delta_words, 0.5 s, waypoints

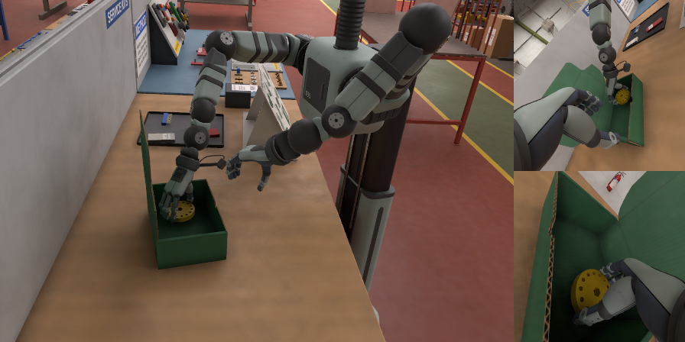R -158 712 1013, 1 100 0, -47 0 -88, 74, tips 12 -6 104, 17 81 106, 3 80 105, -11 77 102. L 16 528 889, -17 98 11, 84 20 -50, 53, tips 12 -6 105, 17 -72 105, 3 -72 105, -10 -73 102. Base. Camera 747, 3 49 87, 100 -7 0

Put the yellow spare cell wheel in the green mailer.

R down 17 ccw 1 close 15t500521502i500494501m501488499r500496500 L near 1 close 1t501501500i500501500m500500500r500500500 B500501500
